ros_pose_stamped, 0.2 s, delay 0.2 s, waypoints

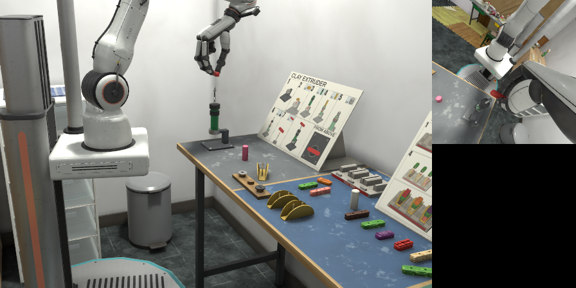R 437 215 297, 1 -1 -100, -97 -25 0, 10, tips 21 52 176, 34 83 177, 9 84 177, -15 61 79, -31 59 72. Base. Camera 179 -1395 549, 16 94 -32, 99 -16 1
pose: {position: {x: 0.4368, y: 0.2153, z: 0.2972}, orientation: {x: 0.790, y: -0.613, z: 0.007, w: 0.003}}
gripper: {position: 0.0096}
thumb: {thumb_x: 0.0210, thumb_y: 0.0524, thumb_z: 0.1759}
index: {index_x: 0.0335, index_y: 0.0831, index_z: 0.1775}
middle: {middle_x: 0.0086, middle_y: 0.0836, middle_z: 0.1770}
ring: {ring_x: -0.0146, ring_y: 0.0611, ring_z: 0.0794}
little: {little_x: -0.0311, little_y: 0.0593, little_z: 0.0722}
base: {forward: 0.0000, left: 0.0000, turn_left: 0.000}

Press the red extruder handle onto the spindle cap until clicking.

pose: {position: {x: 0.4317, y: 0.2193, z: 0.2864}, orientation: {x: 0.788, y: -0.616, z: 0.003, w: 0.002}}
gripper: {position: 0.0000}
thumb: {thumb_x: 0.0252, thumb_y: 0.0865, thumb_z: 0.1616}
index: {index_x: 0.0306, index_y: 0.0664, index_z: 0.1709}
middle: {middle_x: 0.0078, middle_y: 0.0683, middle_z: 0.1698}
ring: {ring_x: -0.0150, ring_y: 0.0616, ring_z: 0.0790}
little: {little_x: -0.0301, little_y: 0.0585, little_z: 0.0730}
base: {forward: -0.0002, left: 0.0001, turn_left: 0.000}
